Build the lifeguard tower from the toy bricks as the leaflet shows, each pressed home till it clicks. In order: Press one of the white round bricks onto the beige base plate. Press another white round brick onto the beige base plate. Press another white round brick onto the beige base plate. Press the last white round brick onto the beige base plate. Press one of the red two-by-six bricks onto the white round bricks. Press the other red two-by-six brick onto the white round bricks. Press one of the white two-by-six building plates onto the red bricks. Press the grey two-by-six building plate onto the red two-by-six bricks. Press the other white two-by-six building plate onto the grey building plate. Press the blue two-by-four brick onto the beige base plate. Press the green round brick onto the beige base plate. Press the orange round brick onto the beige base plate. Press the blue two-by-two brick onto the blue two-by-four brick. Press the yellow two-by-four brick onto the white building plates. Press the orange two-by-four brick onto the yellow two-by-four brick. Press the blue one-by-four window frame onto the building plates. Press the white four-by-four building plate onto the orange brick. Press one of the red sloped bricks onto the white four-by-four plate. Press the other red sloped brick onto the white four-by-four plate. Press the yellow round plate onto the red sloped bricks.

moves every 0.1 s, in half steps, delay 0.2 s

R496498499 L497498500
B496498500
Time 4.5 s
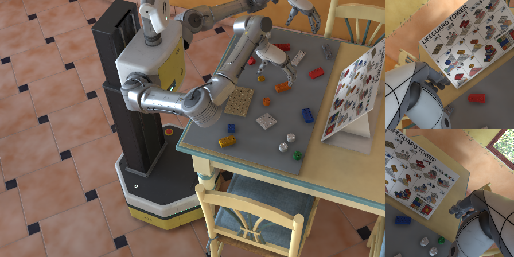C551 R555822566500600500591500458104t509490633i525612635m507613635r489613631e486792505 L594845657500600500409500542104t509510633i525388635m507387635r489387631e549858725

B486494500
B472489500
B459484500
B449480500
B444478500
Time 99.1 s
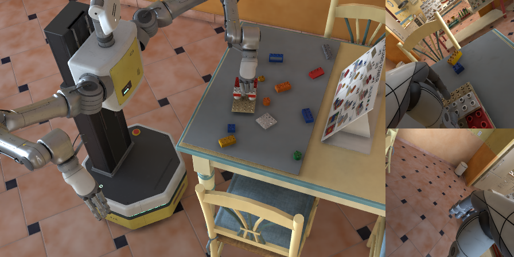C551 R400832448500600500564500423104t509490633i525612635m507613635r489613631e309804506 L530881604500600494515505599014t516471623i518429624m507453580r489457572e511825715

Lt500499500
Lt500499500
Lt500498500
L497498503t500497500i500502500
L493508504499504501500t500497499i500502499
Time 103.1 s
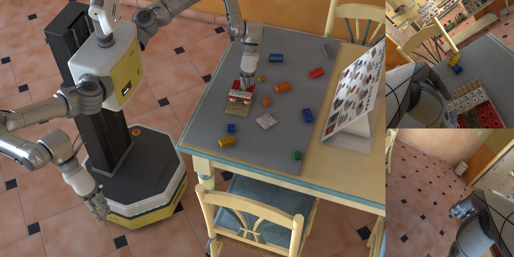C551 R400832448500600500564500423104t509490633i525612635m507613635r489613631e309805506 L532878610499600494517506598011t516469622i518430624m507453580r489457571e509822718

L572506550500462500500
L572504550500462497500
L571504551500462497500
L569504550499462499500
L571506548500462500500e491498511
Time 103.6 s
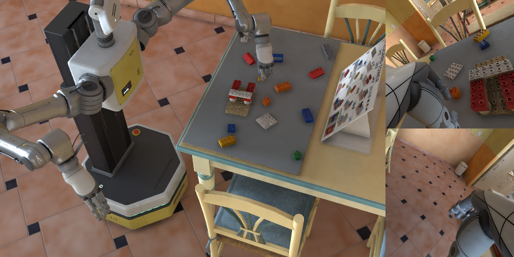C551 R400832448500600500564500423104t509490633i525612635m507613635r489613631e309805506 L551880622501600495483506598011t517468622i518430624m507453580r489457571e505822725

L572506550501462499500e496494504
L572504550501462499500
L571504548501462499500
L571504548500462497500
L571504548500462497500
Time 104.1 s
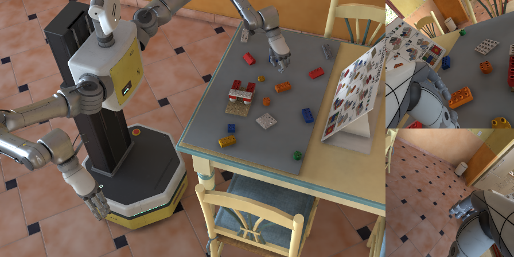C551 R400832448500600500564500423104t509490633i525612635m507613635r489613631e309805506 L570882635502600495451505587011t517468622i518430624m507453580r489457571e503822727

L572504550500462500500
L572506547500462500500
L572506547501462499500
L571506548501460499500
L571504548500460497500e517508477
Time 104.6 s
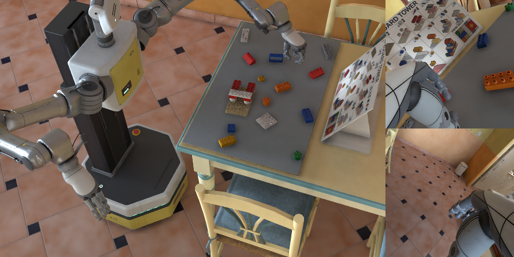C551 R400832448500600500564500423104t509490633i525612635m507613635r489613631e309805506 L589883647503600496425505566011t517468622i518430624m507453580r489457571e504824726

L573504548500462497500e518510473
L572502547501462499500e523512466
L571504548501462499500e523512463
L572504547503462497500
L572504547501462499500
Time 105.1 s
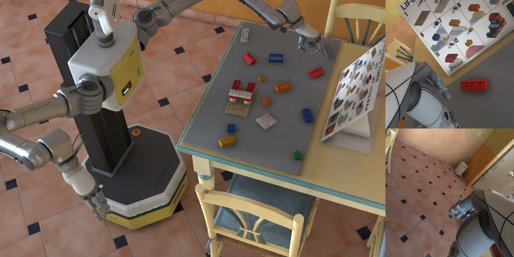C551 R400832448500600500564500423104t509490633i525612635m507613635r489613631e309805506 L608885660503600497407504536011t517468622i518430624m507453580r489457571e508827720

L571504545501462499500
L566504544501464499500
L562504540503468497500
L548502531503474497500
L534502523501480499500
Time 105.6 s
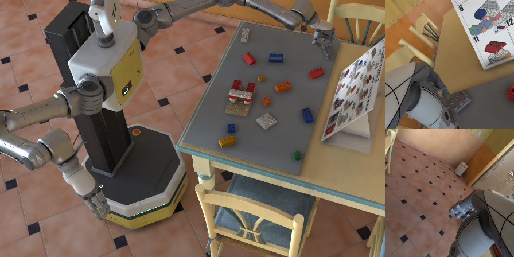C551 R400832448500600500564500423104t509490633i525612635m507613635r489613631e309805506 L626886672503600499400503505011t517468622i518430624m507453580r489457571e515831707

L518500513501488499500
hold
hold
hold
hold
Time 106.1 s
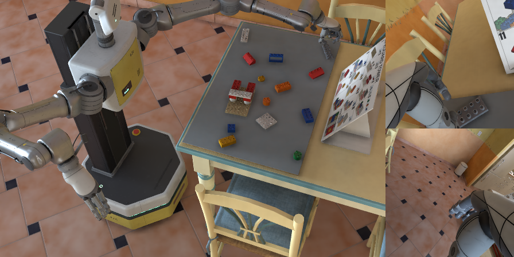C551 R400832448500600500564500423104t509490633i525612635m507613635r489613631e309805506 L633887676504600500400504492011t517468622i518430624m507453580r489457571e519834697

hold
L497498500
L496498499
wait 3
L497526500
L497552500
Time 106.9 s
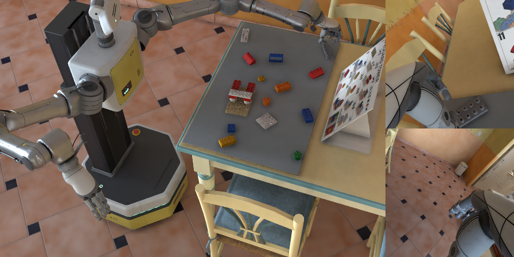C551 R400832448500600500564500423104t509490633i525612635m507613635r489613631e309805506 L633887675504600500400504493011t517468622i518430624m507453580r489457571e519834697

L497556500
L499536501
L496520501
L496510501
hold
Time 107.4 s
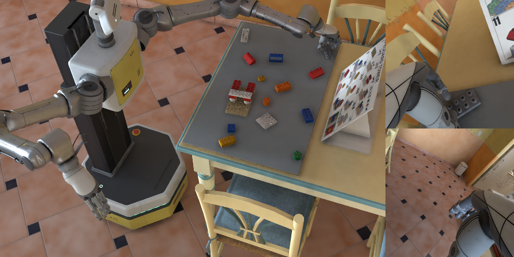C551 R400832448500600500564500423104t509490633i525612635m507613635r489613631e309805506 L633897675504600500400504493011t517468622i518430624m507453580r489457571e519839697

L499500501500502500500
Lt500498500i500502500
Lt501495500i501505500
L497498500t501495500
Lt501495500i501505500
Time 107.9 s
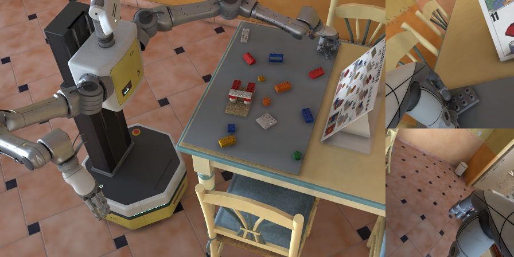C551 R400832448500600500564500423104t509490633i525612635m507613635r489613631e309805506 L633898675504600500400504493010t517468622i518430624m507453580r489457571e519840697

Lt501495500i500505500
Lt500497499i500503499
Lt501493497i501507496m500500498r500499498
Lt501492497i501508496m500500496r500500497
Lt501495498i501505497r500500497
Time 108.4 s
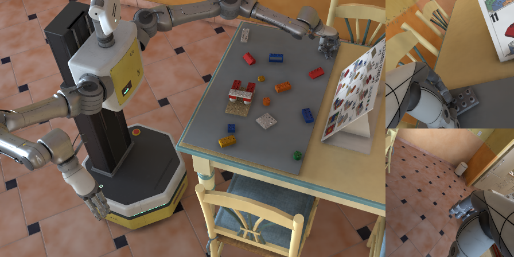C551 R400832448500600500564500423104t509490633i525612635m507613635r489613631e309805506 L633898675504600500400504493004t517464623i519434625m507453580r489457571e519840697

Lm500500497r500500497
Lt500495498m500500497r500500497
Lt500495498m500500497r500500497
Lt500495498m500500497r500499497
hold
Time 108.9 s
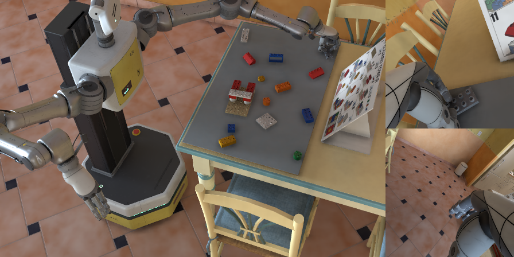C551 R400832448500600500564500423104t509490633i525612635m507613635r489613631e309805506 L633898675504600500400504493004t517464623i519434624m507453575r489456567e519840697

L499492501m500499498r500499498
L499486501
L499482501
L497478500e501486496
L497472500e500484497
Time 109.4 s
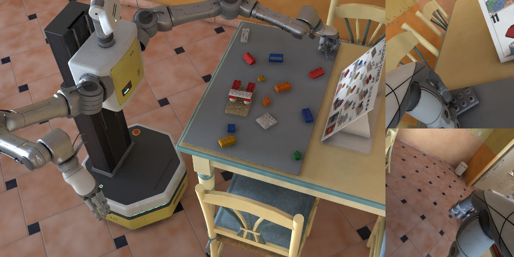C551 R400832448500600500564500423104t509490633i525612635m507613635r489613631e309805506 L633897675504600500400504493005t517464622i519434624m507452571r489455563e519840697

L497464503e501484496
L497458503e499480496
L497454503
L497466500
hold
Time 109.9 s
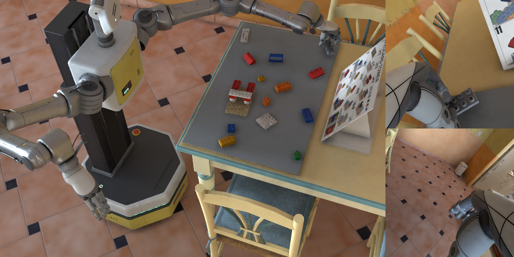C551 R400832448500600500564500423104t509490633i525612635m507613635r489613631e309805506 L633890675504600500400504493005t517464622i519434624m507452571r489455563e519835697

hold
hold
L473496487500512500500
L448494470500526500500
L429492463500536500500m500500499r500499499
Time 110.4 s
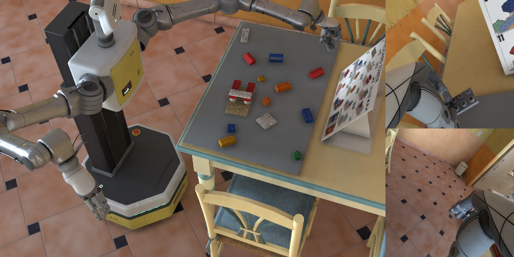C551 R400832448500600500564500423104t509490633i525612635m507613635r489613631e309805506 L633886675504600500400504493005t517464622i519434624m507452571r489455563e519833697

L425492462500538500500t500493498i501507497
L424494460499538501500t500492498m500499498r500499498
L425496459499538501500t500491497i501509496m500499498
L427494457499540501500t500490497e479484538
L425494459499540501500t501489496i502510495m500500499r500499499e477478534
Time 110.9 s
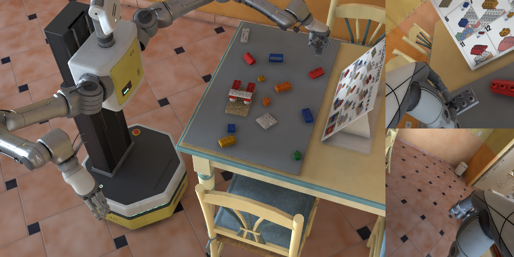C551 R400832448500600500564500423104t509490633i525612635m507613635r489613631e309805506 L617884666505600500402505522005t517464623i519434624m507452570r489454562e512829715

L425494459500540503500t501489496e480486528
L425496459499538504500t500489496e483488523
L425494459499538504500t501490496
L425494459499540501500t501489496
L425494459499540501500t501489496
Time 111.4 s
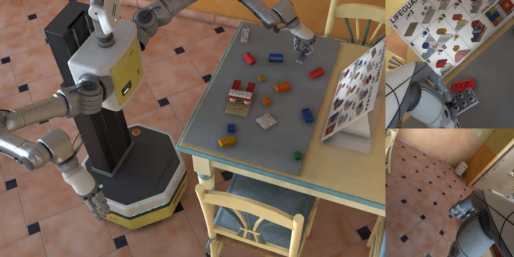C551 R400832448500600500564500423104t509490633i525612635m507613635r489613631e309805506 L598883655505600499416505553005t517464623i518434624m507451568r489453560e506825724

L425494459500540503500t501489496
L427494457500538503500t501490496
L425494456499538501500t501490496
L425494459499540501500t500489496
L425494459500540503500t500489496
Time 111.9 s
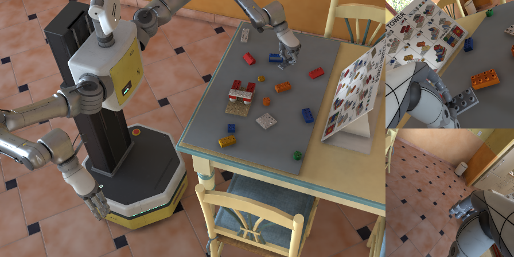C551 R400832448500600500564500423104t509490633i525612635m507613635r489613631e309805506 L579882644504600498439504579005t517464623i519434624m507451568r489453560e502822728

L425494459500538503500t500490496
L427494457500538503500t500490496e506496492
L428494459500540503500t500490496e507496490
L427494457500540503500t500490496e509500489
L425494459499540501500t500490496e510502487
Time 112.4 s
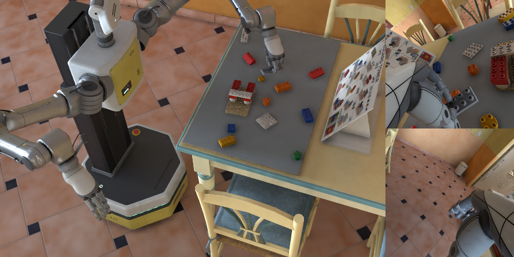C551 R400832448500600500564500423104t509490633i525612635m507613635r489613631e309805506 L561881632502600497468504595005t517464622i519434624m507451568r489453560e502822729

L425494459499538501500t500490496e514502480
L427494457500538503500t500490496e516502479
L427494457500538503500t500490497e520504472
L429496460501538501500t500490497
L436498464500534500500t500490497
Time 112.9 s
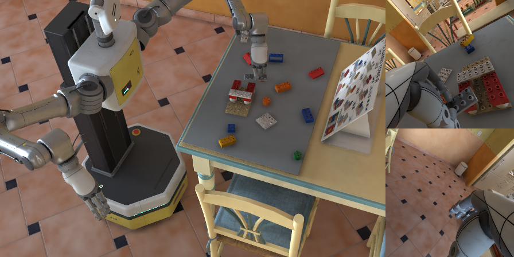C551 R400832448500600500564500423104t509490633i525612635m507613635r489613631e309805506 L542880621501600496502504600005t517464622i519434624m507451568r489453560e504821725

L455508474499524501500t500489496
L473516487500514503500t500489496
L487514496t500489496
Lt500489496
Lt500489496
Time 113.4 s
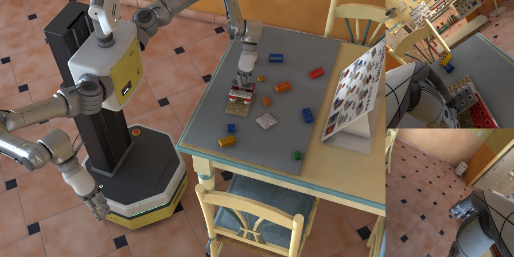C551 R400832448500600500564500423104t509490633i525612635m507613635r489613631e309804506 L529881613499600497527503596005t517464623i519434624m507451568r489453560e508823720

Lt500489496
Lt500489496i502510496
Lt500489496
L501500504t500489496
Lt500490496
Lt500490496
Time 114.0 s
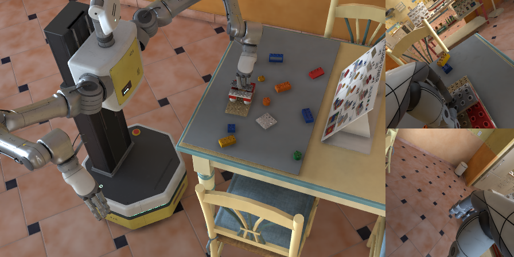C551 R400832448500600500564500423104t509490633i525612635m507613635r489613631e309805506 L528882613499600497527503596005t517464623i519434624m507451568r489453560e508824719

Lt500490496
Lt500490496
Lt500490496
L499502504497500494500t500490496
L499512507493500484500t500490496
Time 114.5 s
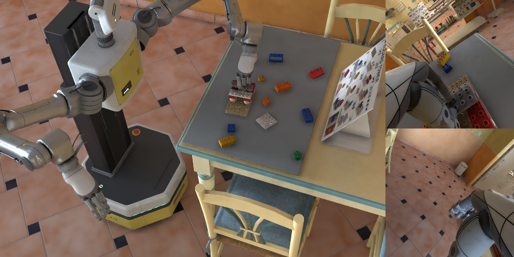C551 R400832448500600500564500423104t509490633i525612635m507613635r489613631e309804506 L528882613499600497527503596005t517464622i519434624m507451568r489453560e508824720

L499516507490500482500t500490496
L497512503t500490497
L499508501t500490497
L499508501t500490497i501511495
L499506501t500490496
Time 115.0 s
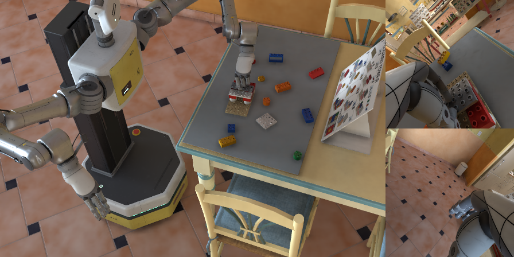C551 R399832448500600500564500423104t509490633i525612635m507613635r489613631e309805506 L529885614508599492528505596005t517464622i519434624m507451568r489453560e506825723

Lt500490496
L499500501t500491497i502510496
Lt500492497i502509496
Lt499495498i501506497
L499502501t500491497i502509496r500501501
L499506501t500487495i502513493
L499512501t500488496i502512495
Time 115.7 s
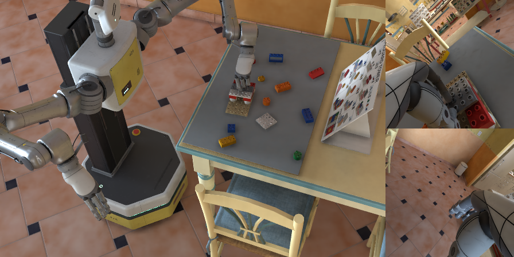C551 R400832448500600500564500423104t509490633i525612635m507613635r489613631e309804506 L529886614508599492528505596005t517464622i518434624m507451568r489453560e506825723

L499516501t500486495i503514493r500500499
L500520503t500484495i503515493
L500524503t500482494i503517492r500499499
L499524504t500482494i503518491
Lt500481494
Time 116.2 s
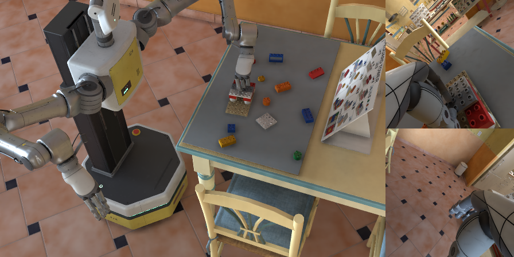C551 R399832448500600500564500423104t509490633i525612635m507613635r489613631e310804506 L529887613508599492528506596006t517465622i519434624m507451568r489454560e507826723

Lt502481494
Lt502481494
Lt502481494
L500514503t502483495i503515493
L499506504t502485496i503514494
L499500504t500492498i501507497
Lt500500499i500501500
L499502501500500500500t500501499i500500499
Lt500502500i500499500
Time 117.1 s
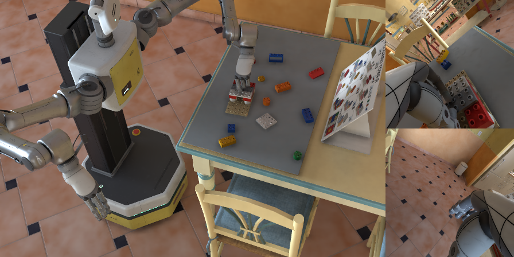C551 R400832448500600500564500423104t509490633i525612635m507613635r489613631e310805506 L529887613508599492528505596005t517464622i518434624m507451568r489453560e507826723

Li500498500
Lt500502500
Lt499504500i499496500
hold
Lt499504500i499496500
hold
Lt500501501
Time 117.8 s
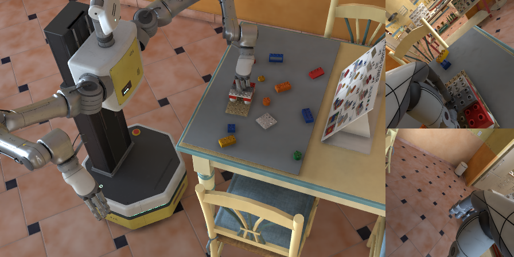C551 R400832448500600500564500423104t509490633i525612635m507613635r489613631e309805506 L529887613508599492528505596010t517468621i518431623m507451568r489453560e507826723

Lt500499500i499499501
Lt500498500
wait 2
L500484503
L499470501e497480500
L499454501m500501503r500501503
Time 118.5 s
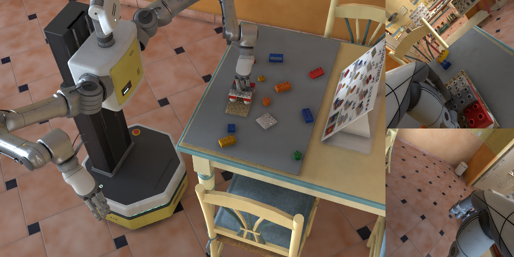C551 R400832448500600500564500423104t509490633i525612635m507613635r489613631e309804506 L529887614508599492528505596012t517468621i518430623m507451568r489453560e507826723

L497450503i500501500m500501506r500501505
L497466503t500501501m500500506r500501506
L499486501m500500507r500501506
Lm500500506r500501505
Lr500502504
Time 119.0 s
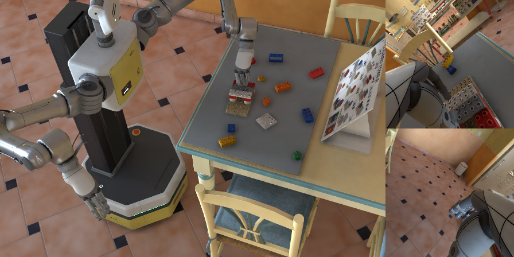C551 R399832448500600500564500423104t509490633i525612635m507613635r489613631e309804506 L528878614508599492528505596012t517469622i518430624m507452574r489454565e505821723

L501500507500502500500t500499500r500502503
L514502531500512500500m500500501r500501502
L528504557501524499500
L535506575503532500500
L535506584503536500500
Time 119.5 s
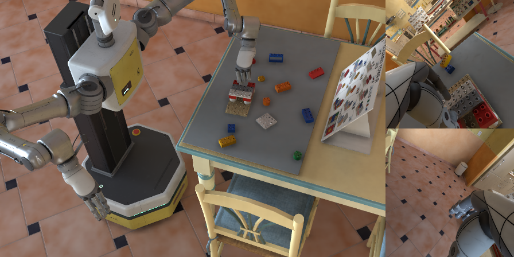C551 R400832448500600500564500423104t509490633i525612635m507613635r489613631e309804506 L530878617508599492533505594011t517469622i518430624m507453579r489457571e505822724

L534506585503538500500
L529506586503538500500e497504506
L527506586504538501500
L524506586504538501500
L521508586506538500500
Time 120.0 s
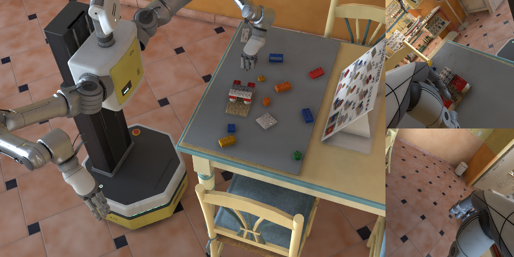C551 R400832448500600500564500423104t509490633i525612635m507613635r489613631e309804506 L539880638506599491561504579011t517468622i518430624m507453579r489457571e502824729

L518508586506538500500
L512506586506538500500
L511506588506538503500e501502499
L508508588506538503500
L505508588506538500500
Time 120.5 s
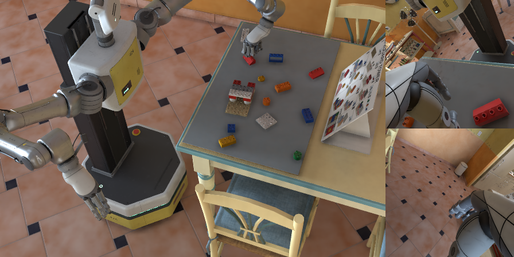C551 R400832448500600500564500423104t509490633i525612635m507613635r489613631e309804506 L544882660503600492584502554011t517468622i518430624m507453579r489457571e501826731

L500508588506538500500
L497506588507538501500
L493506589507538501500
L493506589506538503500
L488506590506536503500
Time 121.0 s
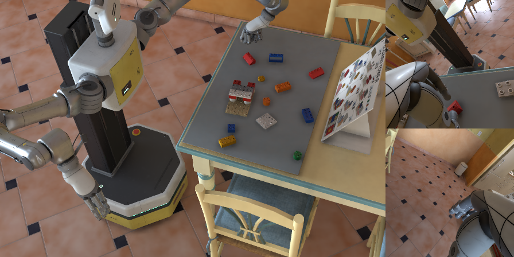C551 R400832448500600500564500423104t509490633i525612635m507613635r489613631e309804506 L544884683499600495597502524011t517468622i518430624m507453579r489457571e499826733

L484508589507536501500e482490518
L481508583506536500500e474474520
L481506575504532501500e480472514
L483502562504526501500e482476513
L487502547504520501500e486482508
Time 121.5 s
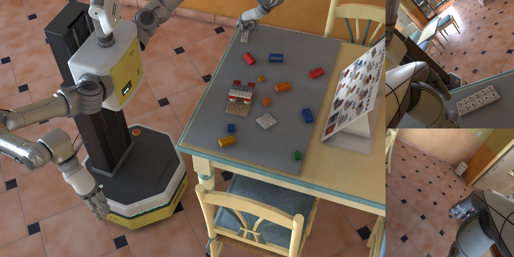C551 R400832448500600500564500423104t509490633i525612635m507613635r489613631e309804506 L541886705497600498600503492011t517468622i518430624m507453579r489457571e494824738

L491500525e493492504
hold
hold
hold
hold
hold
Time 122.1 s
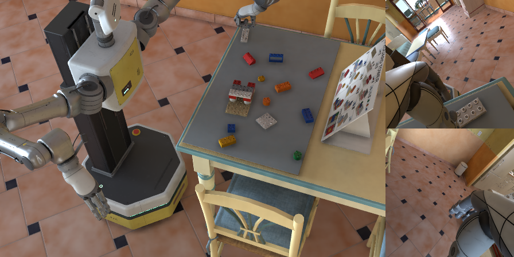C551 R400832448500600500564500423104t509490633i525612635m507613635r489613631e310805506 L539887713496600500598504481011t517468622i518430624m507453579r489457571e491820741

L499500499
hold
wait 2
L497526500
L496552499
L496552501
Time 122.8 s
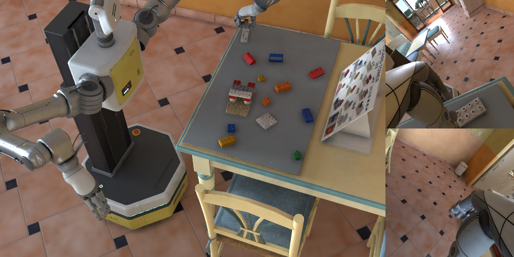C551 R400832448500600500564500423104t509490633i525612635m507613635r489613631e310805506 L539887713496600501598504481011t517468622i518430624m507453579r489457571e491820740

L499534501
L497520500
L497512500
hold
hold
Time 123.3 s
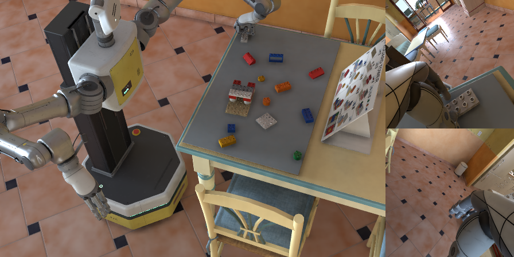C551 R400832448500600500564500423104t509490633i525612635m507613635r489613631e310805506 L538898713495600501598505481011t517468622i518430624m507453579r489457571e492824740

Lt500498500i500502500
Lt501495500i501505500
Lt501495500
Lt501495500i501505500
Lt500498500
Lt500496499i500504498
Lt501492497i501508496m500500497r500500497
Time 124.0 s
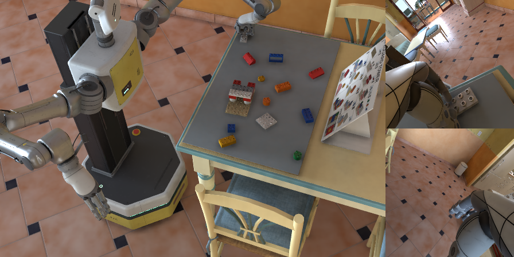C551 R400832448500600500564500423104t509490633i525612635m507613635r489613631e310805506 L538898713496600501598504481005t517465623i519433624m507453579r489457571e492824740

Lt501489496i502510495
Lt501491497i502508496m500500496r500500497
Lt500494498i501506497m500500497r500500497
Lt500495498i500505498m500500497r500500497
Lt500495498m500500497r500500497
